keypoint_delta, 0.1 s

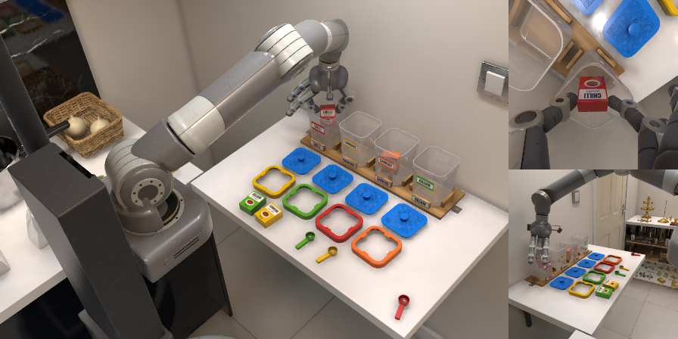R 110 1053 1410, -3 98 17, -99 -5 11, 45, tips 0 -36 176, 30 115 164, 0 32 178, -30 116 164. Camera 1193, -8 67 74, 99 11 0

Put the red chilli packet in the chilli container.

R500500500496499501505499500t500501499i500500500m500499500r500500500
